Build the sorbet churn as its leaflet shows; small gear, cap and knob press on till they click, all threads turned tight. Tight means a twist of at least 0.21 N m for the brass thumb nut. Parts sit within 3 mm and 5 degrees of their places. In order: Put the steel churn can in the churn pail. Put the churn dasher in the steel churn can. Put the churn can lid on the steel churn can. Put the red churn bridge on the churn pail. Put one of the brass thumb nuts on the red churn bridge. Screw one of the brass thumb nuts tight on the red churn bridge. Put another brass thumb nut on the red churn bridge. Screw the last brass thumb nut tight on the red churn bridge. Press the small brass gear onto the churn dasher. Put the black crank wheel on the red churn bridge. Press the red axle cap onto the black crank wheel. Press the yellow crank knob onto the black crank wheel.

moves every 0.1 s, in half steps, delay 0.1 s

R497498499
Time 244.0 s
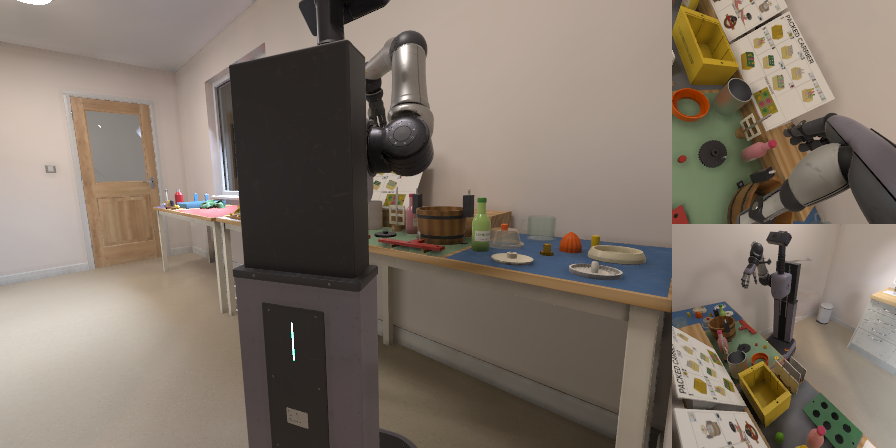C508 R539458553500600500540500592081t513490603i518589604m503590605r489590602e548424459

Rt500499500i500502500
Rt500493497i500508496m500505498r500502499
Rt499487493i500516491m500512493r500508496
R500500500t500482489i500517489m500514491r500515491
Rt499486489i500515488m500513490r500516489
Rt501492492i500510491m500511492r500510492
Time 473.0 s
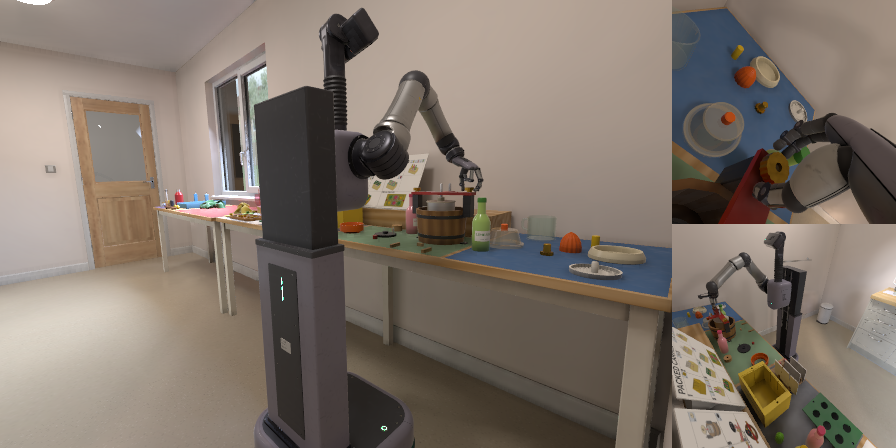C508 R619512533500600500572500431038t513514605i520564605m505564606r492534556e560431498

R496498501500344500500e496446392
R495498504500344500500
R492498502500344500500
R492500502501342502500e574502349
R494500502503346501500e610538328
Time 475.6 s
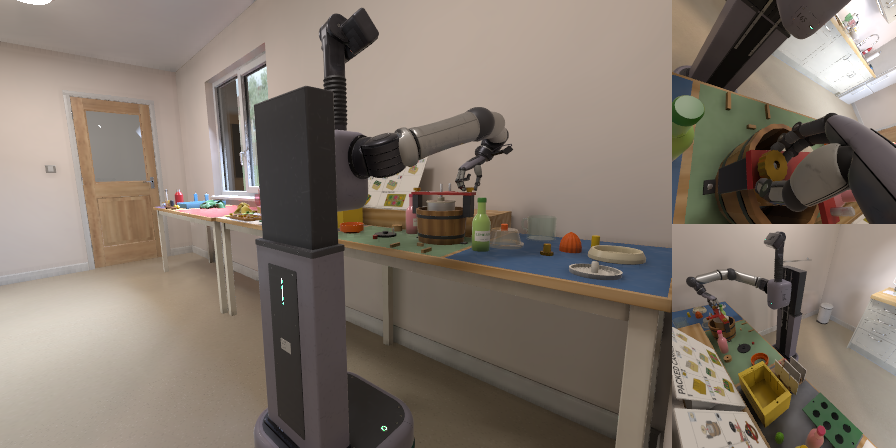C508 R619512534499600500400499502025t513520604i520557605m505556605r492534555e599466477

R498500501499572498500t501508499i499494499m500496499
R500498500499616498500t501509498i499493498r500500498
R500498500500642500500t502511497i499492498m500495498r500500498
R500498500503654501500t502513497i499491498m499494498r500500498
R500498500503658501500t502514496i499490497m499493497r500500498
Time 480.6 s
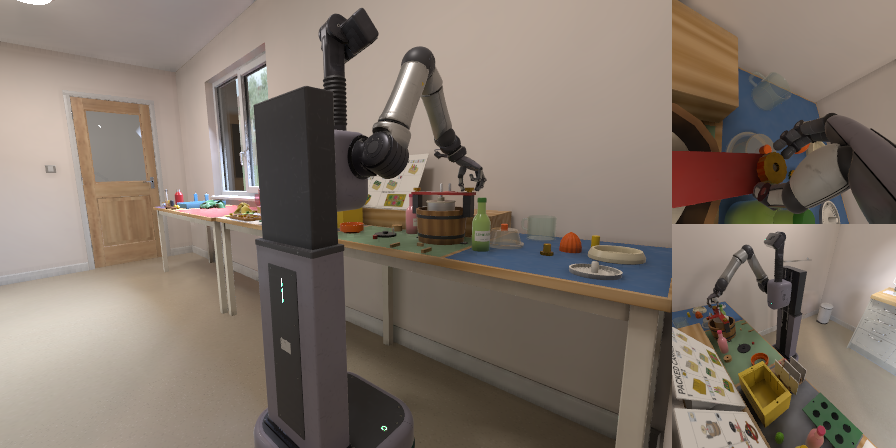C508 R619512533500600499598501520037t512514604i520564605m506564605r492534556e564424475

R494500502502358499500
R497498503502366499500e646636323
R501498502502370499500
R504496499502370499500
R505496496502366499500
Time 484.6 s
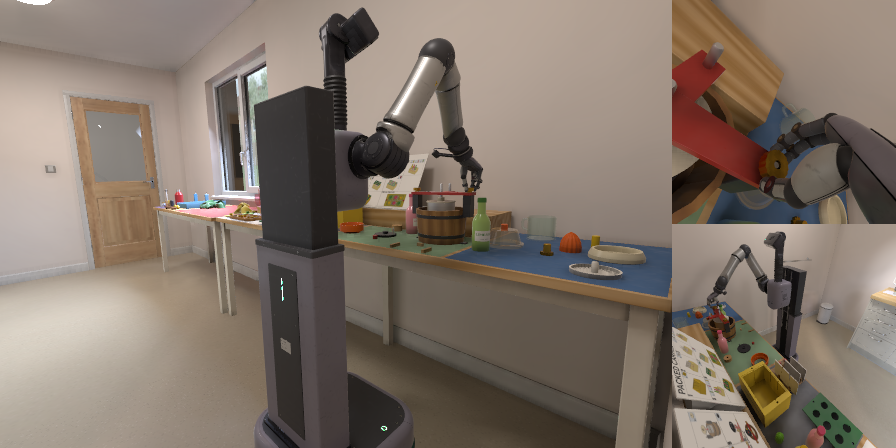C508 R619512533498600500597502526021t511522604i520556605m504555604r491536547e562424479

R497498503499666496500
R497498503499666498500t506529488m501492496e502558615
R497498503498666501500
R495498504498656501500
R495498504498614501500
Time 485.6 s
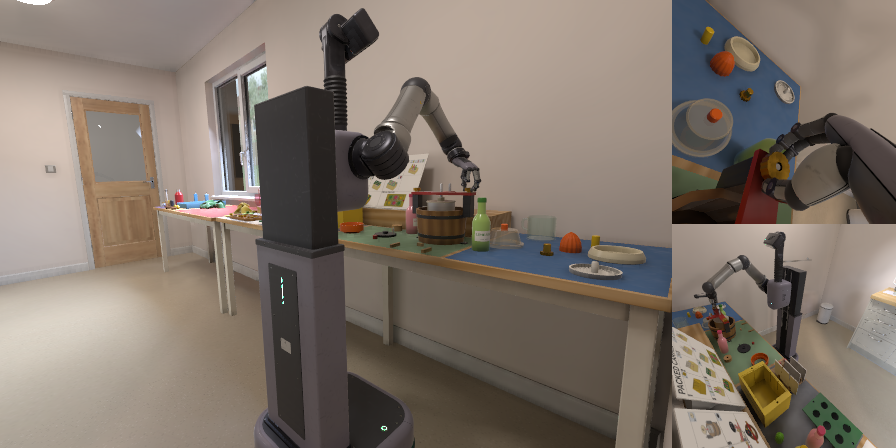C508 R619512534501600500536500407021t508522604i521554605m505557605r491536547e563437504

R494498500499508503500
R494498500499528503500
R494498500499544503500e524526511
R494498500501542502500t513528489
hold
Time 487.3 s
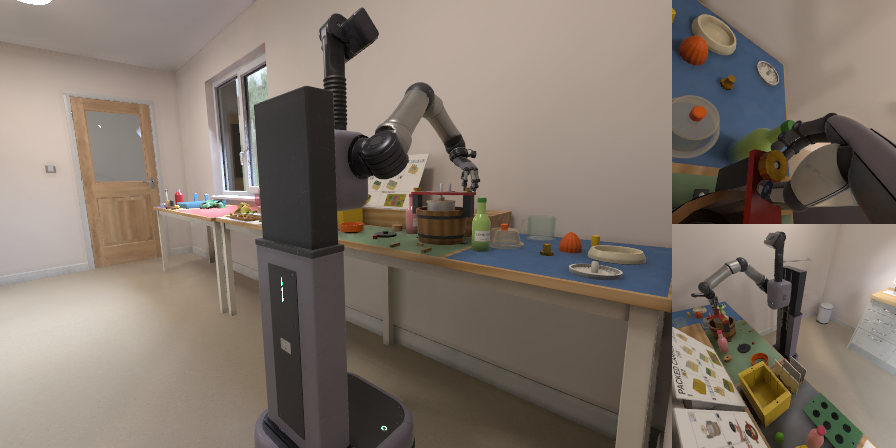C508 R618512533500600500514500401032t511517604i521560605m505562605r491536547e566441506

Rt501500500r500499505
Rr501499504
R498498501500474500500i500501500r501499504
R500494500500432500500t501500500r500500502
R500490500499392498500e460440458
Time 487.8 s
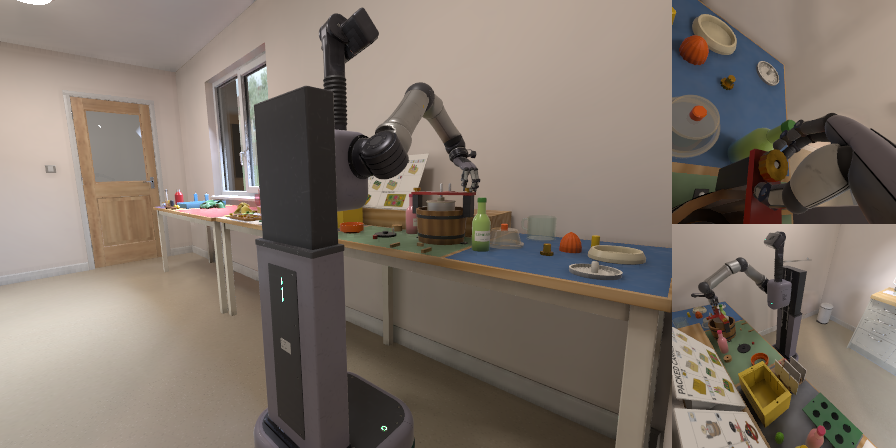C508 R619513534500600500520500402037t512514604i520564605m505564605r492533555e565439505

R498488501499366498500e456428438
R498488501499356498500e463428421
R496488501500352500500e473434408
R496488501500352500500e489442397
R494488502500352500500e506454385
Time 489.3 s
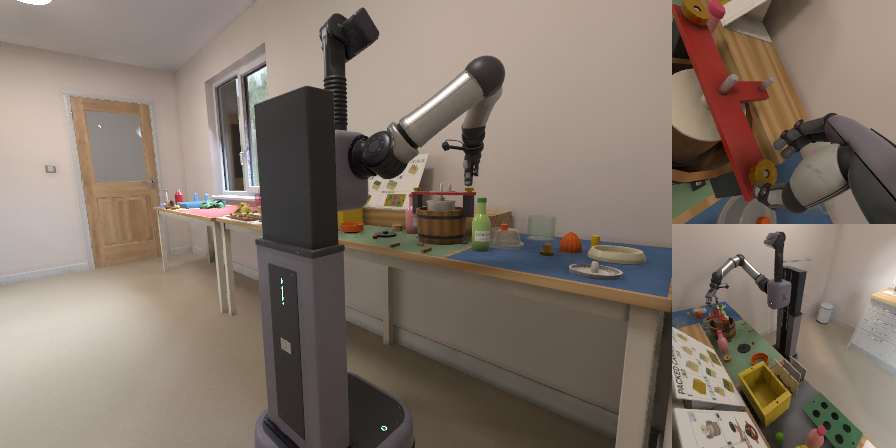C508 R618506534500600499536501593038t513514604i520564605m505565605r491534555e589447443

R555510435500488500500
R574554416500492500500
R584580407500492500500
R584592407500492500500
R584596407498492501500
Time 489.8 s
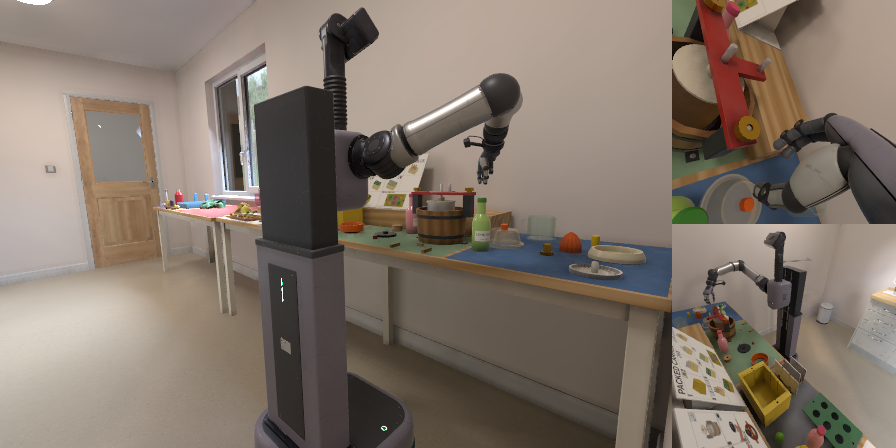C508 R631509521500600501523499597038t513514604i520564605m505565605r491534555e592461432

R584596407497492499500
R586596406497492499500
R585596404499492498500
R585596404499492498500
R582594407500492500500
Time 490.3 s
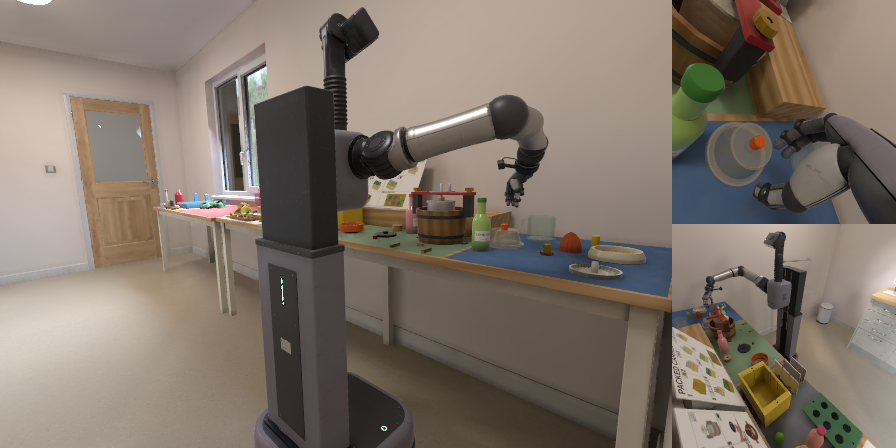C508 R647528503500600500518500598038t513514604i520564605m505565605r491534555e593472429

R578592413499492498500
R561582433
R542568453499496498500
R521544474
hold
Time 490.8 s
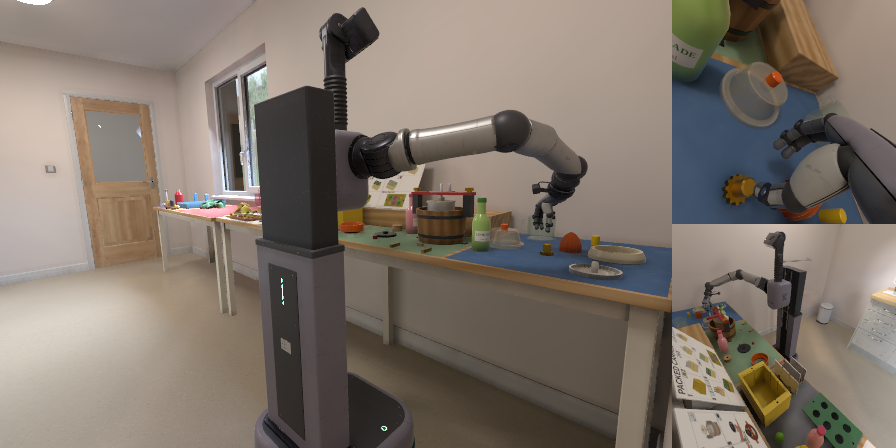C508 R660544489500600500514500599038t513514604i520564605m505565605r491534555e597478434

hold
hold
hold
R500514500
R500530500
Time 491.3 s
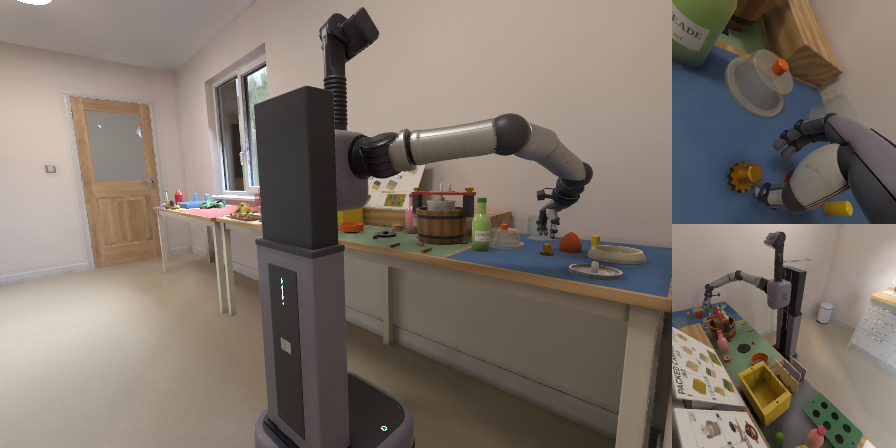C508 R660546488500600500514500599038t513514604i520564605m505565605r491534555e597478434

R500540500
R498542501
R498540501
R498536501
R498526501
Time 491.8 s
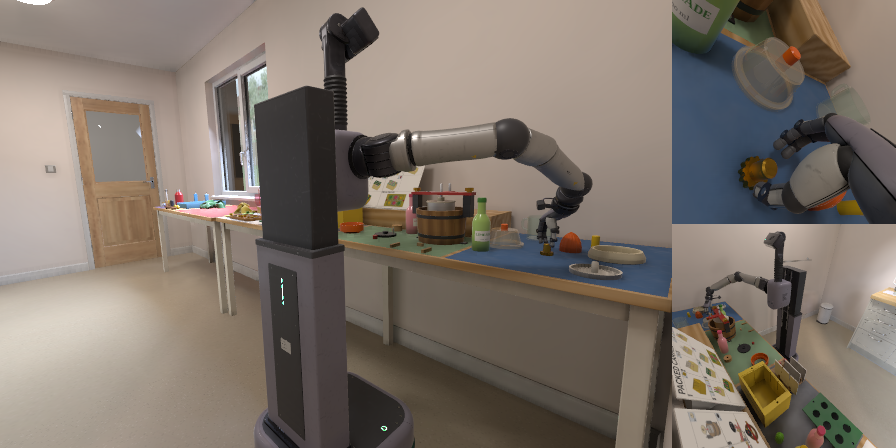C508 R661554488500600500514500599038t513514604i520564605m505565605r491534555e598481437

hold
hold
R498500501t500504500i500496500m500496500
Rt500505500m500495500
Ri500495500m500495500
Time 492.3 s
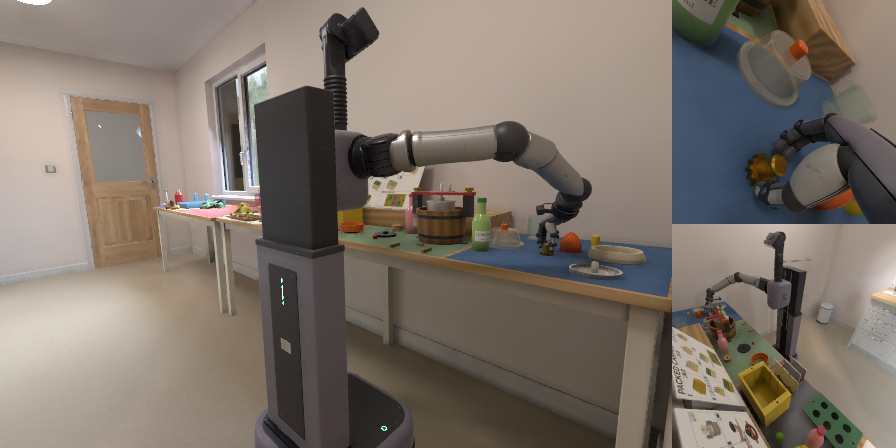C508 R661556488500600500514500599032t513517604i520561605m505562605r491534555e599482437

Rt500504500i500496500m500495500
Rt500504500i500496500m500495500
Ri500496500m500495500
Rt500504500i500496500m500495500
Rt500504500i500496500m500495500
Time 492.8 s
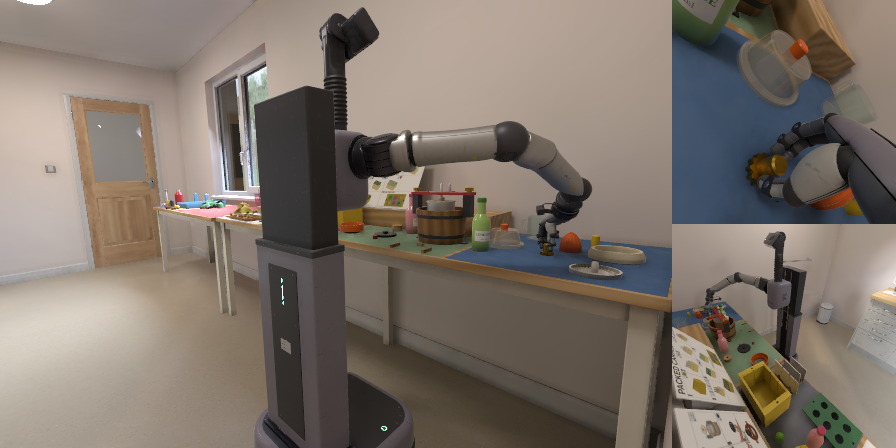C508 R661556488500600500514500599021t513522604i520556605m505555605r491534555e599482437

Rt500504500i500496500m500495500
Rt500499500i500496500m500495500
Rt500498500i500495500m500499500
Rt500504499i499499500m500498499
Rt501511497i499499499m500497498r500500499
Rt501513497i499498499m500496498r500500497
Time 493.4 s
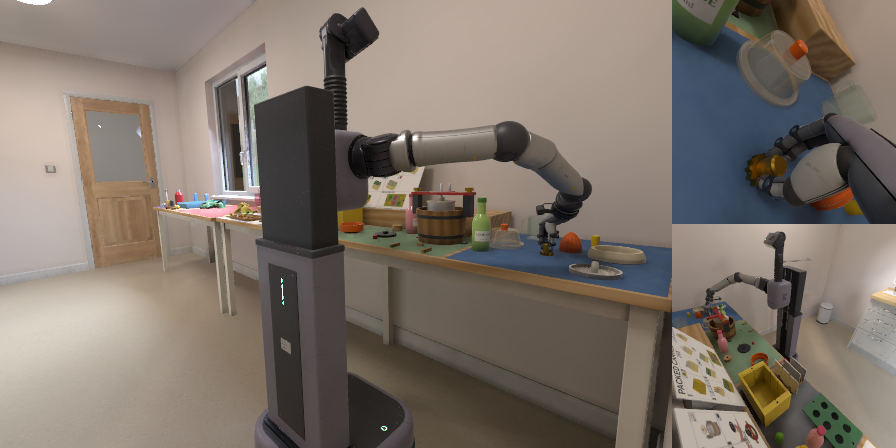C508 R661556488500600500514500599015t513523604i520551605m505550605r491534555e599482437

hold
Rt500509498i499496499m499495498
Rr500500498
Rr500500498
hold
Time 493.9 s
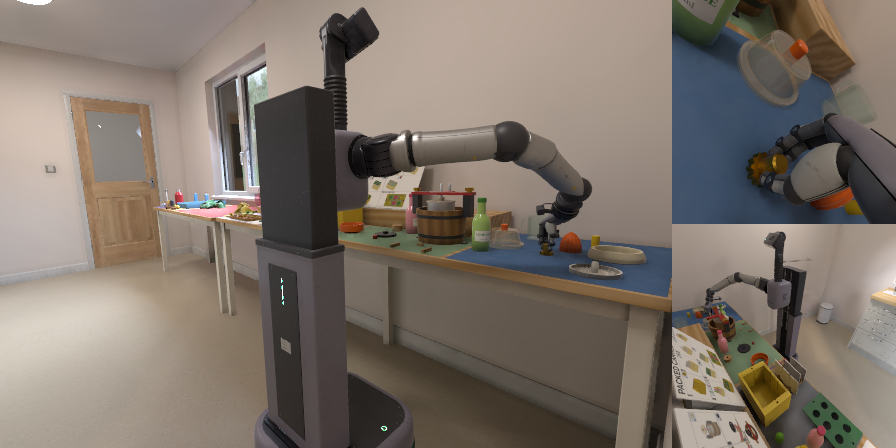C508 R661556488500600500514500599013t513525604i520552605m505550605r491534551e599482437

Rr500500498
hold
Rr500501498
hold
hold
Rr500501498
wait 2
R501466502
R501432502
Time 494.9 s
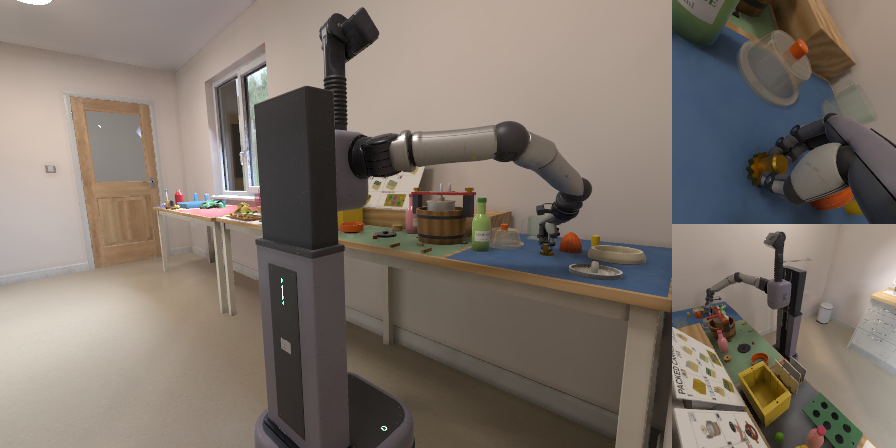C508 R661556488500600500514500599013t513525604i520552605m505550605r491536547e599482437

R499396503
R494376502e482466468
R489366505t500510497i499495498m500495498r500501500e482468468
R483364514500498500500t500512497i499494498m500494498
R470366530500496500500t501513496i499493498m500493497
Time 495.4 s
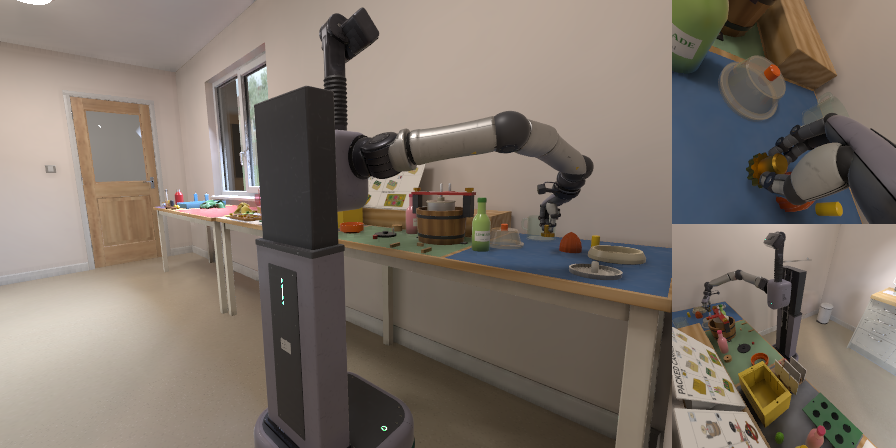C508 R661539489500600500514500599013t512525604i520552605m505550605r491536547e596476433

R454372548500494500500i499494498
R435386568498492501500
R420400586498490501500
R408416600500488500500
R399428607500486500500
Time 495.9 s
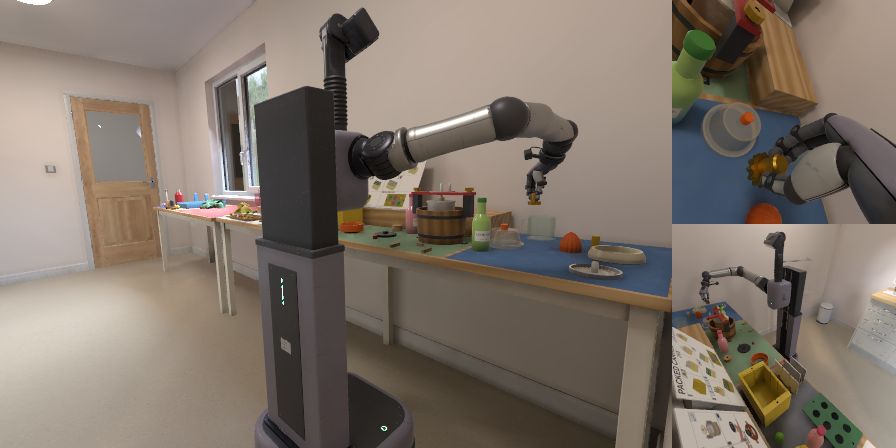C508 R652516498500600500510500600012t512526604i520551605m505550605r491536547e593469430

R396438610500486500500
R393442613500484500500e500456534
R393444615500486500500
R393444615500484500500
R393444615501486502500
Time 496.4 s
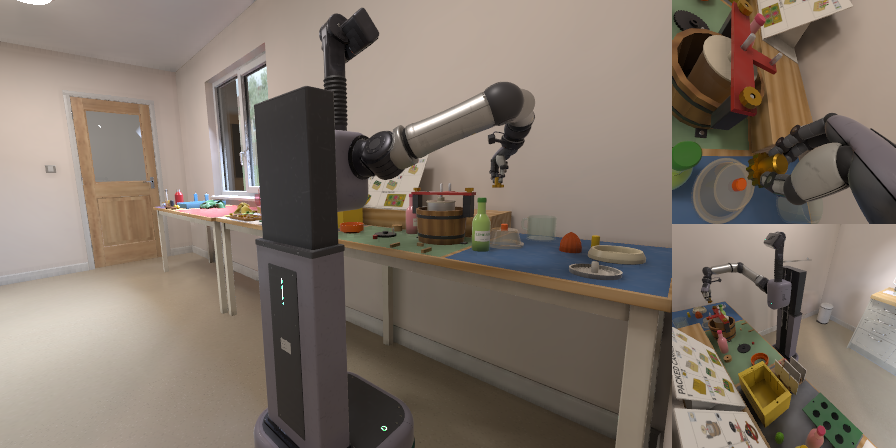C508 R631503521501600499500501600012t512526604i520551605m505550605r491536547e593458437

R393444613501486502500
R391442616503486501500
R393446613502486499500
R396456610502486499500e490456581
R404474601500486500500
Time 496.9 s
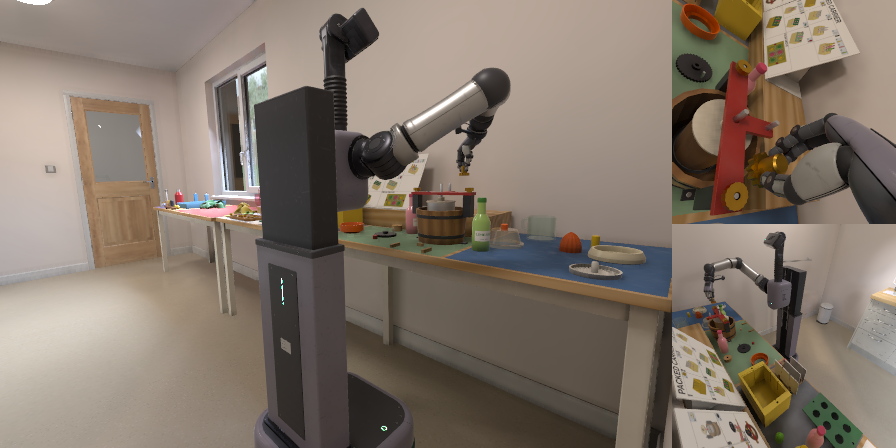C508 R612493542500600500491500600012t512526604i520551605m505550605r491536547e591447451

R429508575
R457536545
R481540519
R493528504
R496512501
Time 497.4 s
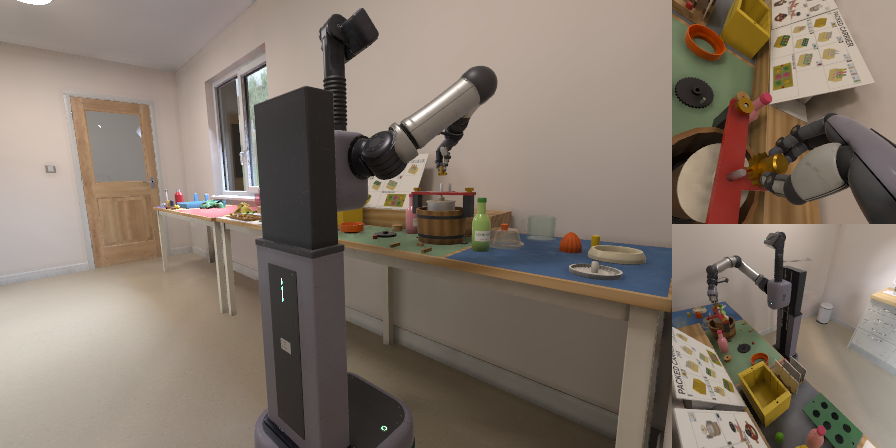C508 R601495554500600500485500599012t512526604i520551605m505550605r491537547e591446459

hold
hold
hold
R496512499504504499500
R493526498506510500500
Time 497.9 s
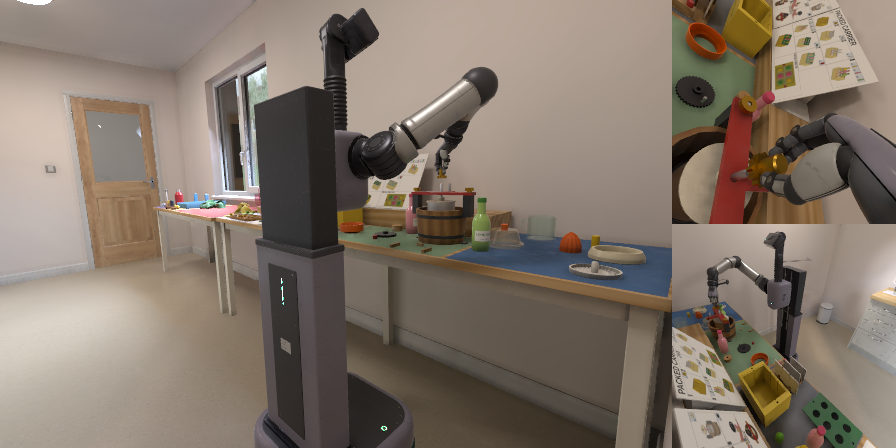C508 R601497554500600500485500599012t512526604i520551605m505550605r491537547e591446459

R492534496
R495534497504508499500
R496534499
R498536501
R498538501
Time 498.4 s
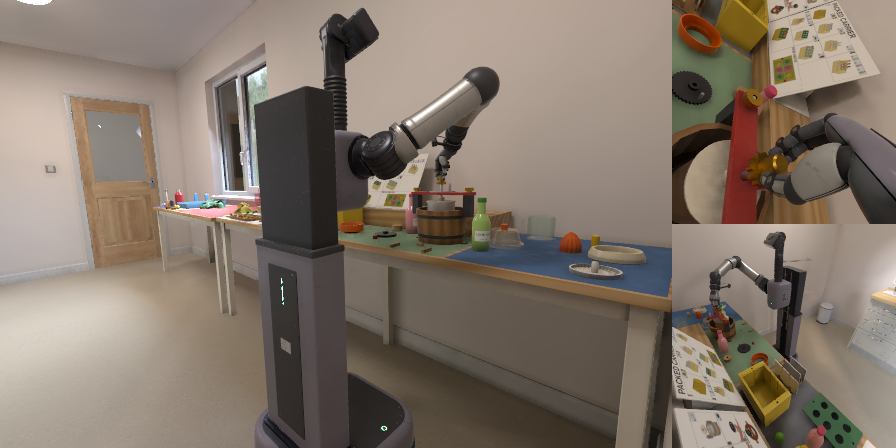C508 R601504553501600503490498599012t512526604i520551605m505550605r491537547e591446458

R498538501
R498528501
hold
hold
hold
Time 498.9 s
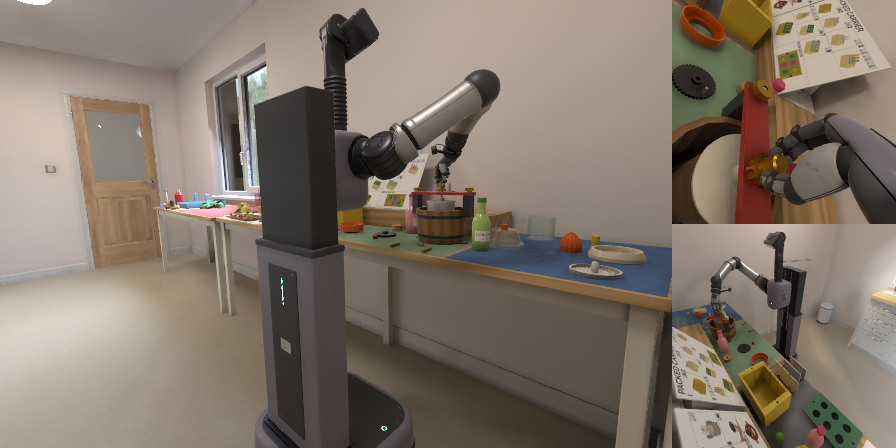C508 R601509553501600503490498600012t512526604i520551605m505550605r491536547e592447459

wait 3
R496500499
hold
hold
R498500501
hold
hold
R498504501t501519493i499490496m500490495
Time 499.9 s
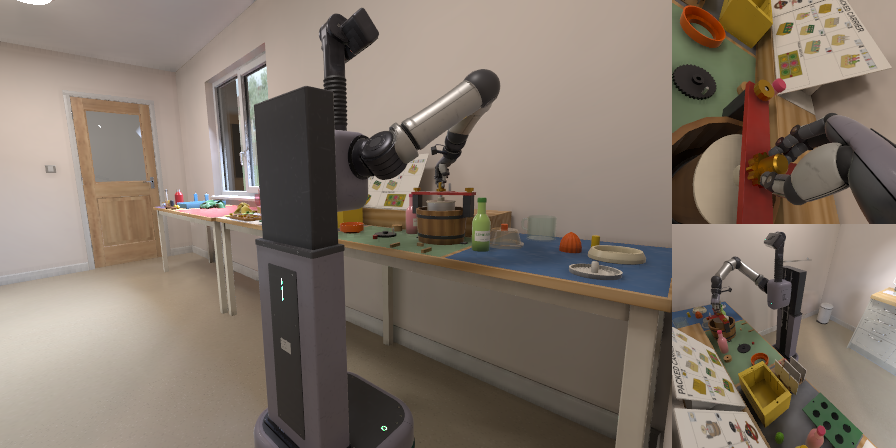C508 R600509553501600503490497600012t512526604i520551605m505550605r491536547e592447459

R498510501t502523491i498488495m500488494
R498516501t502524491
R498522501i498489496
R498526501
R498530501
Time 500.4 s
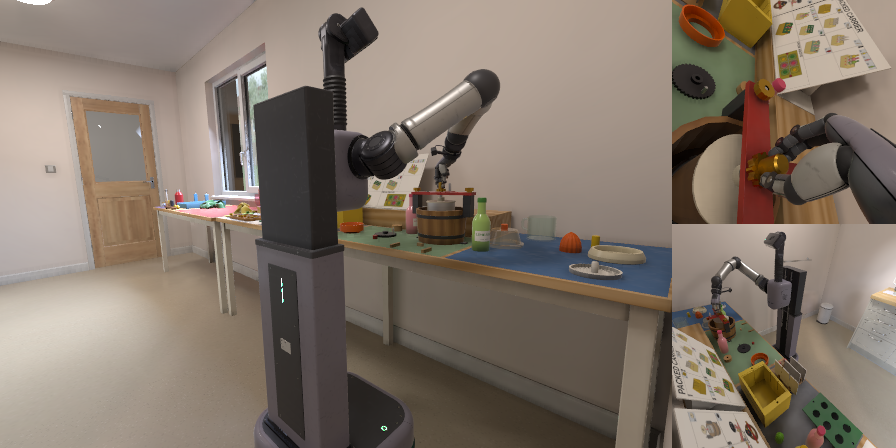C508 R600509553501600504491497599012t512525604i520550604m506549605r491536547e592448459

R497530499
Rt504525490
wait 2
R498520501t504524491i498491497
R498512501t503521492i498492497m499490496
R498506501t503520493i498493498m499491497
R498500501t503518494m499492497
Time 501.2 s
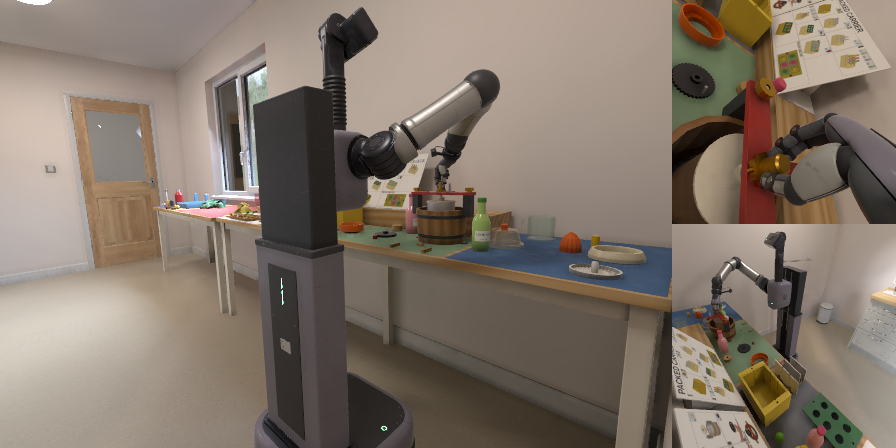C508 R600510553501600504491496599012t512525604i520550604m506549604r491537547e592448459

R498498501t503517494i499494498
R498498501t502516495
R498498501m499492497
Rt502515495
hold
Rm500493497
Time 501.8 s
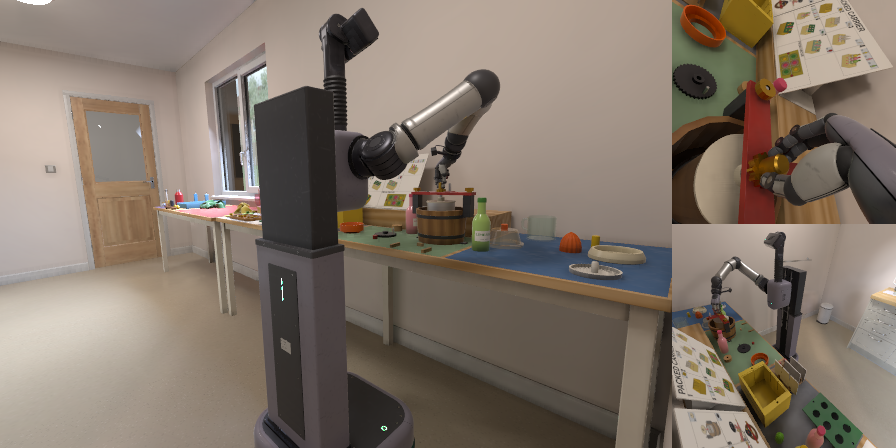C508 R600510553501600503490497600012t512525604i520550605m506549605r491537547e592447459

Rt502515496
Ri499494498
Re506508498
Re515524493
Re524540488
Re529554485
Re529560487
Re527562487
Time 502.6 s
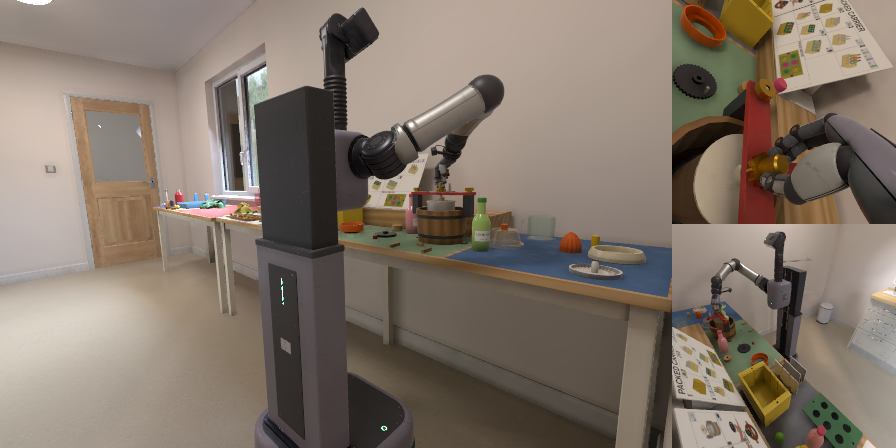C508 R600509553501600503490497599012t512525605i520550605m506549605r491537547e596454457

Re526564490
hold
hold
hold
hold
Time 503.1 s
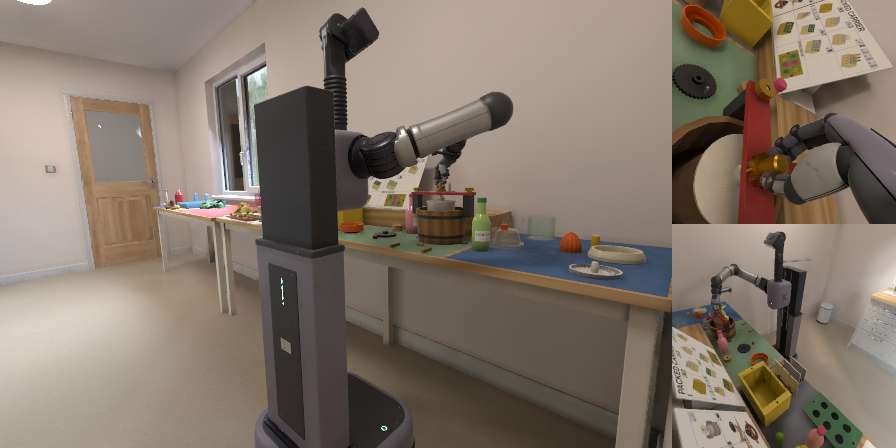C508 R600509553501600503490497600012t512525605i520550605m506549605r491537547e599462455

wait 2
Rt501507498i499497499m500496498
Rt500499500i500499500m500499500
Rt500498500i500502500m500502500
Rt500498500i500503500m500503500
Rt500497500i500504500m500504500
Rt501494500i500507500m500510500r500499502
Rt501496500m500508500r500499504
